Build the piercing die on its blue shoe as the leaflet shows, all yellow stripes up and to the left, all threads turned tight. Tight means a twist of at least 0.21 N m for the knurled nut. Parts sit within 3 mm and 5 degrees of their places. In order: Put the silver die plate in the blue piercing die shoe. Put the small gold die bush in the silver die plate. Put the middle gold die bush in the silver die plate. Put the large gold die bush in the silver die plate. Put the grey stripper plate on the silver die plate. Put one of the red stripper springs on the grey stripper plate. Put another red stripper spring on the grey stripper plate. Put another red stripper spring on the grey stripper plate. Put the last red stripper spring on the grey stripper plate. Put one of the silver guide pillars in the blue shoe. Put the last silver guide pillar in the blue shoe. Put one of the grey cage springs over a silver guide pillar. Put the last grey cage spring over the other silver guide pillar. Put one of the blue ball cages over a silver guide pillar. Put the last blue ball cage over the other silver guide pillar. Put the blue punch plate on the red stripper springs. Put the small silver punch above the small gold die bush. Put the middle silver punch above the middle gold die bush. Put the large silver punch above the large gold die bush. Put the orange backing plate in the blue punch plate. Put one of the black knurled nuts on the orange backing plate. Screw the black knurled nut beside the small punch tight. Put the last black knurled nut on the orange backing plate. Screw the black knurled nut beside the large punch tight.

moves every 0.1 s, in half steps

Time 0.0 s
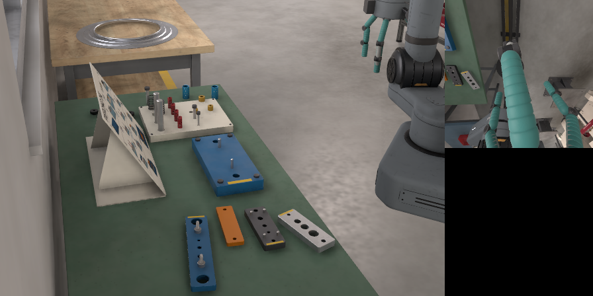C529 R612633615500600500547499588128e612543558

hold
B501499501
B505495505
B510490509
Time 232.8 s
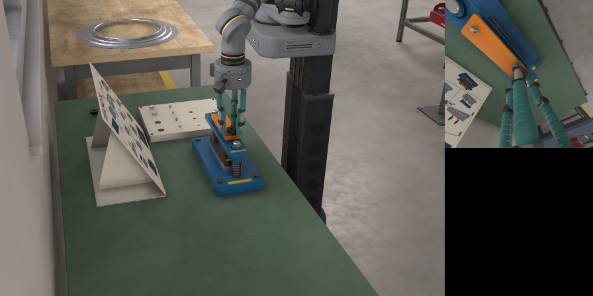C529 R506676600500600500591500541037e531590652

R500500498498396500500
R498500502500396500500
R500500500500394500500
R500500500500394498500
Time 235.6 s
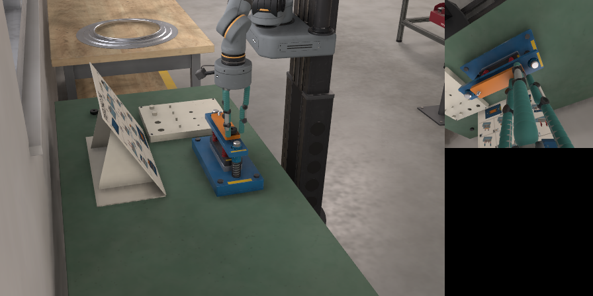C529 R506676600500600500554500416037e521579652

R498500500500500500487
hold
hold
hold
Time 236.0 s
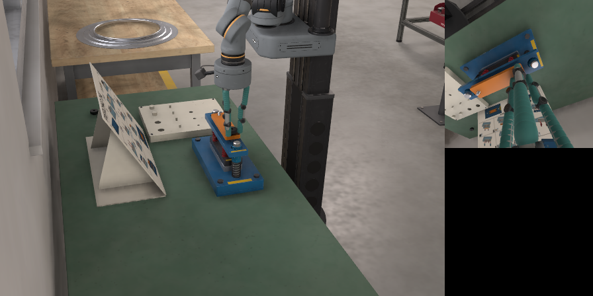C529 R506676600500600500554500416029e521579652

hold
R500500500500502500492
hold
hold
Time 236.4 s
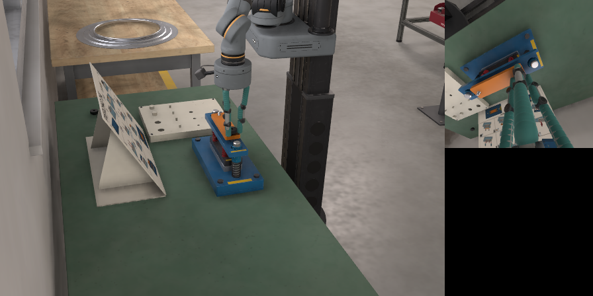C529 R506676600500600500554500416028e521579652

R500500502500524500500
R500500502500566500500
R500500500500596500500
R500500500500606500500
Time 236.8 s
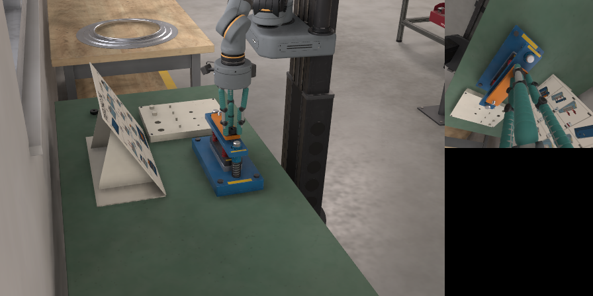C529 R506676600500600500514500401028e521579651

R500500500500606500500
R500500500500606498500e512504499
R500500500500608498500
R500500500502608500500
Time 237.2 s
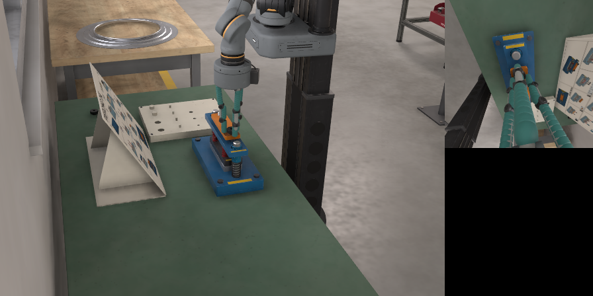C529 R506676600500600499430500429028e524579651

R500500500502606500500
R500500500500606500500
R500500500500606500500
R500500500500606500500
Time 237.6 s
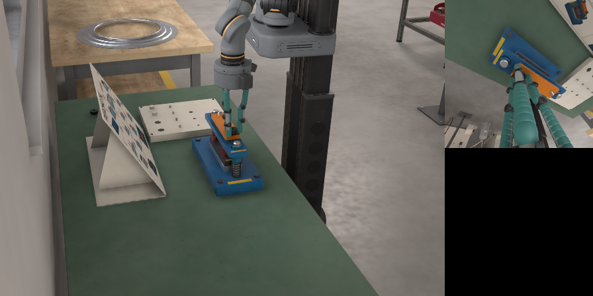C529 R506676600500600500400500502028e525580651

R500500500500606500500e512512499
R500500500502606500500
R502500500502608500500
R500500500500608500500
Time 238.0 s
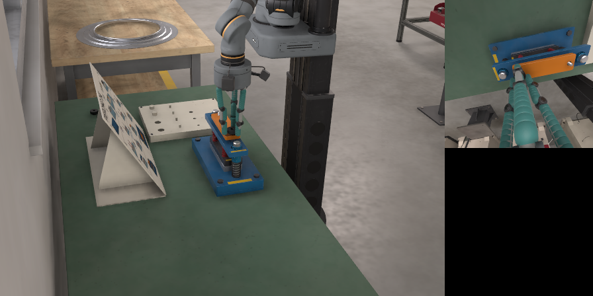C529 R506677600500600500433500574028e527583651

R500500500500606500500
R500500500500606500500
R500500500500606500500e510516501
R500500500500606500500
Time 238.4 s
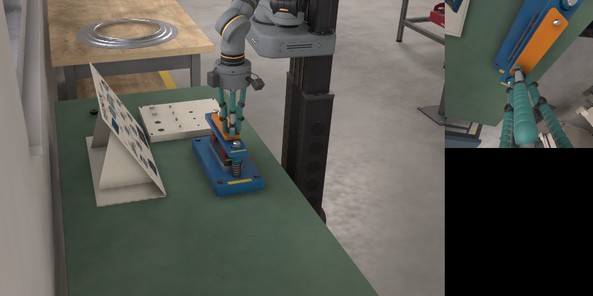C529 R506677600500600500507500600028e529585651

R502500500500606500500
R500500500502608500500
R500500500502596500500
R500500500500576500500
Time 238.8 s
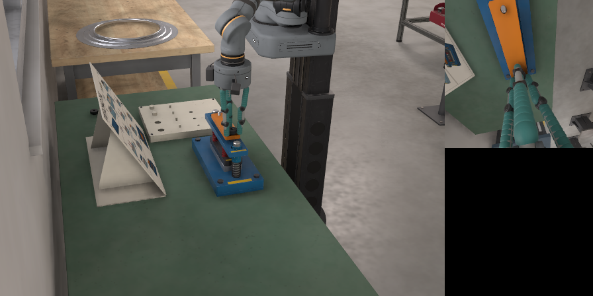C529 R506677600500600500573500568028e530587651

R500500500500562500500
R500500500500556500500
R500500500500556500500e506512502
R500500500500558500500
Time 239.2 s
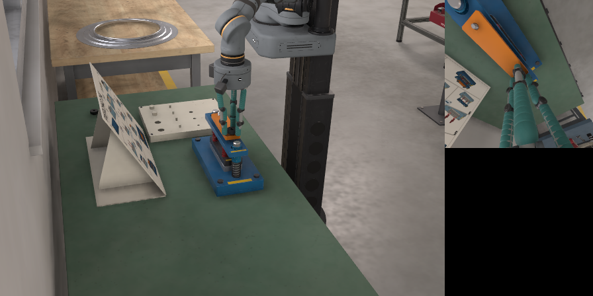C529 R506677600500600500595500531028e531589652

R502500500500558500500
R502500500500558500500
R500500500500546500500
R500500500500524500500
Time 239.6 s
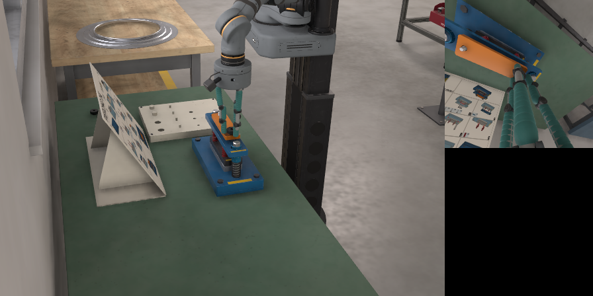C529 R506677600500600499600500496029e532591652

hold
hold
R502500500500526498500
R502500500500550498500
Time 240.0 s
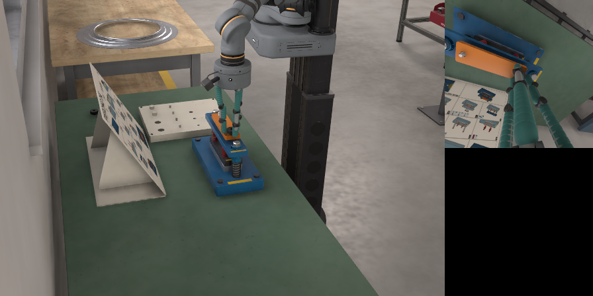C529 R506677600500600499598500482029e532591652

R502500500502558500500
R500500500502554500500
R500500500500534500500
hold
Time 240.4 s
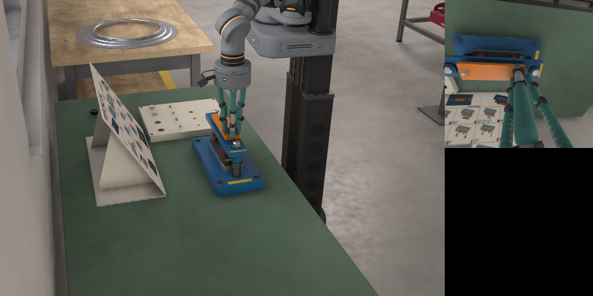C529 R506677600500600500589500454029e532592652

R502500500500504500500
hold
R502500500500502500510
hold
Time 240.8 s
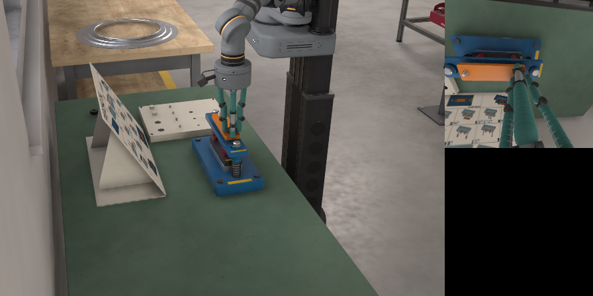C529 R506677600500600500588500453034e532592652

R500500500500502500500
hold
R498498500
R498484500e502498504
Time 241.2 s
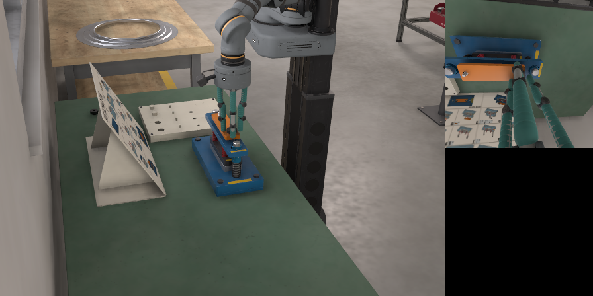C529 R506676600500600500588500453039e532592652

R496468504500498500500
R481458519500490500500
R460460536500480500500
R437472552500470500500
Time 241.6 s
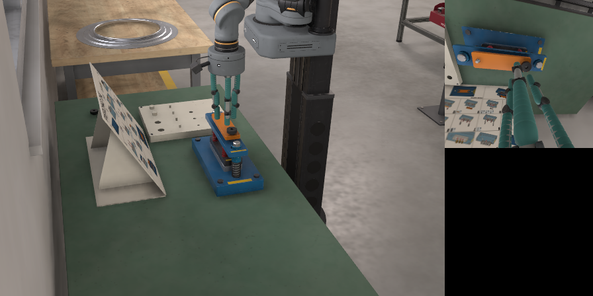C529 R500668605500600499593500463039e530587655

R424488565500462500500e458460535
R419498571500458500500
R417500571500454500500
R419500571502452500500
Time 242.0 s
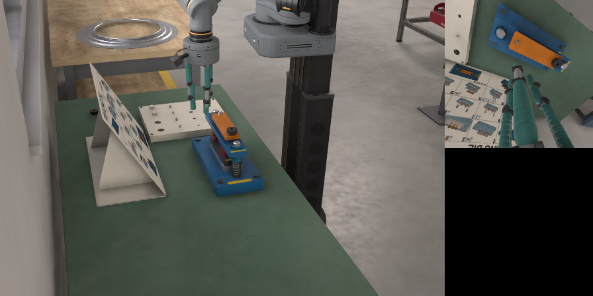C529 R482667621500600499600500495039e521580664

R417500571502450500500
R419500569500448500500
R417500571500448500500
R419500571500446500500
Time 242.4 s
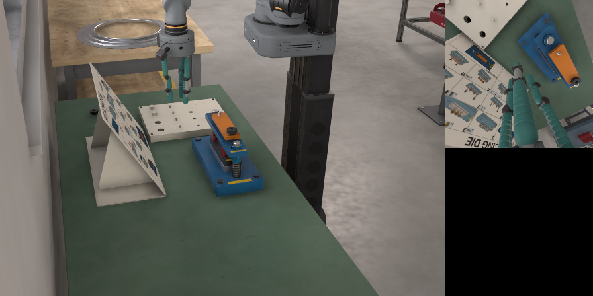C529 R467667634500600499596500529039e510576671

R417502571500444500500
R417502571500442500500
R419500571500442500500
R419500569500442502500
